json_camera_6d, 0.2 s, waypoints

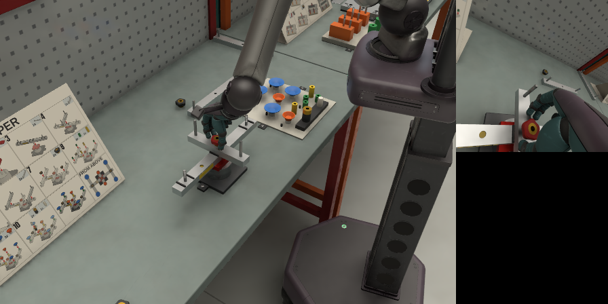R -32 -34 1240, 0 76 65, -46 -58 67, 41, tips 15 19 124, 24 75 126, 6 75 125, -10 40 66, -21 39 60. Base. Camera 909, 0 -76 -65
{"arm": {"position": [-0.032, -0.034, 1.240], "rotation": [-0.886, 0.299, -0.354, -0.463, -0.578, 0.672], "gripper": 0.041, "thumb": [0.015, 0.019, 0.124], "index": [0.024, 0.075, 0.126], "middle": [0.006, 0.075, 0.125], "ring": [-0.010, 0.040, 0.066], "little": [-0.021, 0.039, 0.060]}, "base": [0.000, 0.000, 0.000]}

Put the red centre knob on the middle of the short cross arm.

{"arm": {"position": [-0.031, -0.033, 1.239], "rotation": [-0.413, 0.595, -0.690, -0.911, -0.272, 0.311], "gripper": 0.041, "thumb": [0.015, 0.019, 0.124], "index": [0.024, 0.075, 0.126], "middle": [0.007, 0.075, 0.125], "ring": [-0.010, 0.040, 0.066], "little": [-0.021, 0.039, 0.060]}, "base": [0.000, 0.000, 0.000]}
